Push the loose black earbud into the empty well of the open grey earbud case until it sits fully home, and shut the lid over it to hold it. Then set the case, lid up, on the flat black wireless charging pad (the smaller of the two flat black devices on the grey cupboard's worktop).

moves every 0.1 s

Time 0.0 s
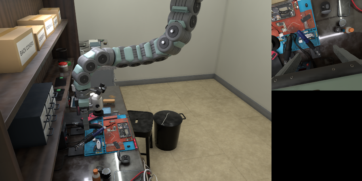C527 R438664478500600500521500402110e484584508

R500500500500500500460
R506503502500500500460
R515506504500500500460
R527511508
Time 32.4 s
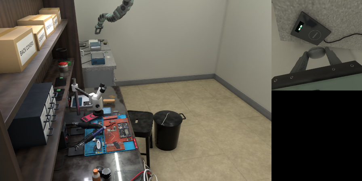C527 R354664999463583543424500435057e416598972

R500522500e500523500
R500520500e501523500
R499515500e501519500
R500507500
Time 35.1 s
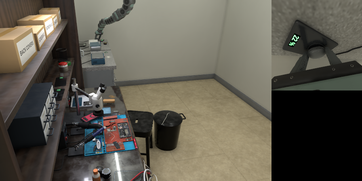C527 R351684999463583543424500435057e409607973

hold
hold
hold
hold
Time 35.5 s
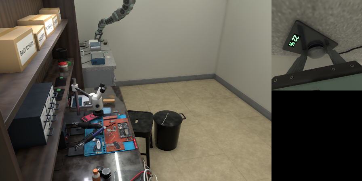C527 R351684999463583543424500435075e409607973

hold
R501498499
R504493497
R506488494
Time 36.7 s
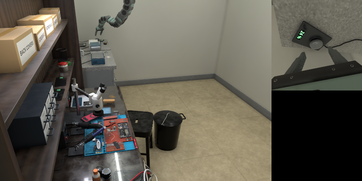C527 R357667999463583543424500435076e423610971

hold
hold
hold
hold
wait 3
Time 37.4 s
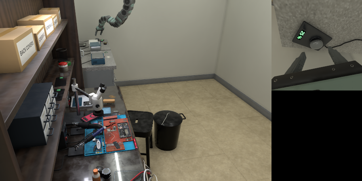C527 R357667999463583543424500435076e423610971

hold
hold
hold
hold
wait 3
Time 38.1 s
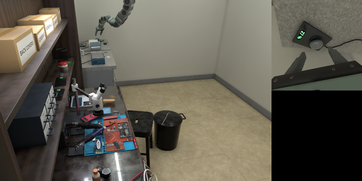C527 R357667999463583543424500435076e423610971

done
